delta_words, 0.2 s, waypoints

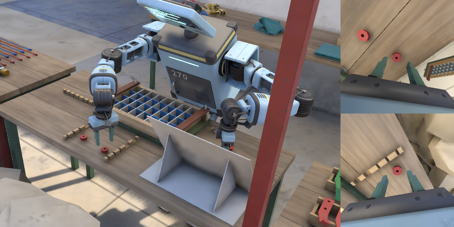R -229 914 1288, 0 100 0, -83 0 -55, 52. L 273 913 1238, 0 100 0, -3 0 -100, 53. Base. Camera 960, 3 51 86, 100 -5 0

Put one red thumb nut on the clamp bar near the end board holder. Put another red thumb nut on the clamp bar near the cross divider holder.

R down 13 away 1 ccw 1 L left 1 down 13 away 1 B500500500
